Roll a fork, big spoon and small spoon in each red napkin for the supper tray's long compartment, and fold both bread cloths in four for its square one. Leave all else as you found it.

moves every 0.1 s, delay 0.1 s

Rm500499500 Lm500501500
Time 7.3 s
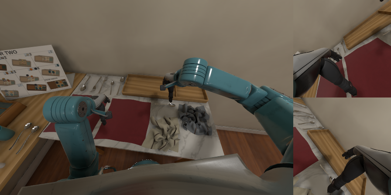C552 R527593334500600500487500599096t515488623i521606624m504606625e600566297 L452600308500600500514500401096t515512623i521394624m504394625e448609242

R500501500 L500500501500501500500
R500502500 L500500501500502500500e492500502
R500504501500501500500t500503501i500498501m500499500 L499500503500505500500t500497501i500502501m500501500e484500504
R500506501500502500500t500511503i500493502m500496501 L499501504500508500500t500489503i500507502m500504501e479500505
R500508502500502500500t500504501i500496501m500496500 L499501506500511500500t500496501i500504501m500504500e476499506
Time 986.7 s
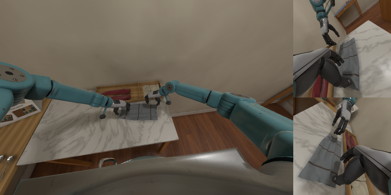C552 R511648353500600500404500529057t515511624i521583625m504583625e582577301 L460648334500600500411500454058t515489624i521417625m504417625e409543293

R488503507500491500500 L513503495500517500500t500501500
R491502505500494500500e485492509 L509502496500511500500
Re495485511 L504501498
Re501482511 L501500500500501500500
Re500482510
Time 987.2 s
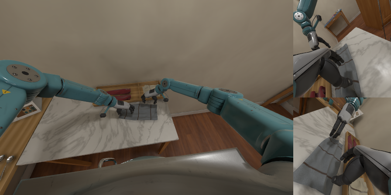C552 R505649355500600500402500517060t515509624i522584625m504584625e574574305 L465649332500600500403500475059t515490624i521416625m504416625e415544296

Re499483509
Re497483508
Re496484508
Re495484507
Re494486507
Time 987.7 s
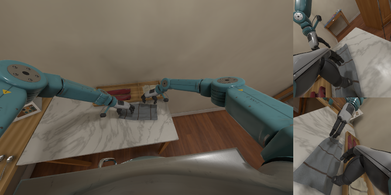C552 R506649356500600500402500518060t515509624i522584625m504584625e573565310 L465649332500600500403500475059t515490624i521416625m504416625e415544296

Re493486506
Re493487505
Re492488505
R500500500e492489504
R498500501500499500500i500501500e491494503 L502501500500502500500t500501500i500499500m500499500
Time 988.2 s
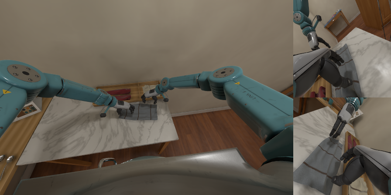C552 R505649355500600500402500518060t515509624i522584625m504584625e569558313 L465649332500600500403500475059t515490624i521416625m504416625e415544296

R492501503500496500500 L508502498500508500500
R487503504500494500500 L513503498500512500500e511508503
R484505503500494500500e482517495 L516504499500511500500e511511502
R482505502500495500500e482518494 L517505500499509500500e512512502
R481506501500497500500e480517494 L518505502500507499500e513513501
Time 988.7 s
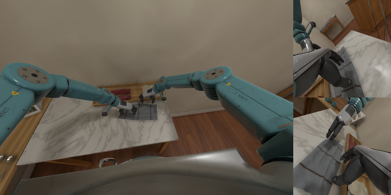C552 R501650357500600500401500511060t515509624i522584625m504584625e562561313 L469651331500600500401500489061t515491624i521415625m504415625e419547297

R480506499500498501500e478515493 L518506503500505499500e512513501
R479506499500498501500e475514492 L518506503500504500500e512513500
R480506500501498500500e471513490 L517506503500504500500e513514500
R480507500501498500500e465513487 L517506502500504499500e512514499
R483505499500498500500 L515505503500504499500e511513498
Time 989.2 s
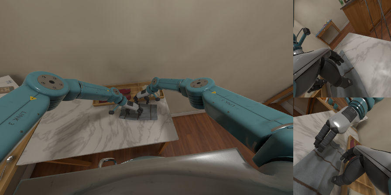C552 R489654357499600500400499505060t515509624i522584625m504584625e545570307 L480654333501600499400501500061t515491624i521415625m504415625e427556297

R488504498e469509487 L511504501e508510499
R493502499e479505490 L506502501500501500500e504505499
R497501498e490502495 L503501501501501500500
hold
R500500500500500501500
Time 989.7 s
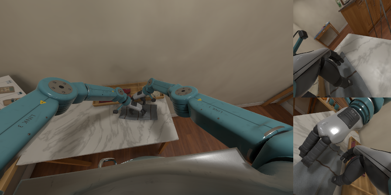C552 R485655356499600500400499504060t515509624i522585625m504584625e536572303 L484656334501600499400501504061t515491624i521415625m504415625e430559296

hold
hold
hold
hold
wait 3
Re505499503
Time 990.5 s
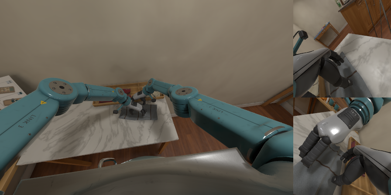C552 R485655356498600500400498504060t515509624i522585625m504584625e536573303 L484656334501600500400501504061t515491624i521415625m504415625e430559296

Re513499507
Re519499509 L500499500
Re520499510
R500499500e520500511 Le496499503
R500499500e519500511 Le495500504
